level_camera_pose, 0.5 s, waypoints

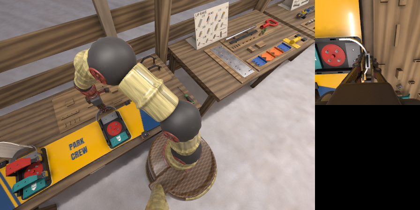R -365 774 393, -1 100 1, -53 -1 85, 14. Base. Camera 865, 0 88 48, 100 0 0
R409693348499600501447499585014 B500500500

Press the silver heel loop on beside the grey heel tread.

R409700348498600504447495585000
